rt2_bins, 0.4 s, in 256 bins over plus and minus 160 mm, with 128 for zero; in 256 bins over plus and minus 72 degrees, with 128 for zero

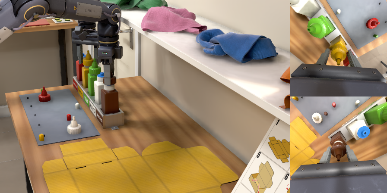R 588 -146 165, 0 0 -100, 51 86 -1, 44. L 588 116 150, 0 0 -100, -75 66 0, 56. Base. Camera 160 -1517 678, 35 86 -37, 93 -38 0

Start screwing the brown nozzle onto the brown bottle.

0 128 128 120 128 128 58 176 128 128 128 128 128 218 124 128 128 128
